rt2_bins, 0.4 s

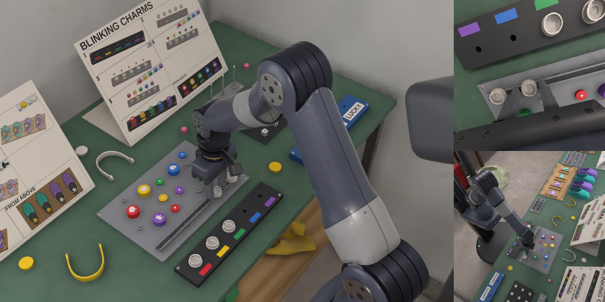R 522 -117 832, -2 0 -100, 0 100 0, 36. Base. Camera -52 570 1874, 43 -55 -71, -79 -62 0

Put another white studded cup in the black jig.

0 128 128 128 129 127 128 207 128 128 128
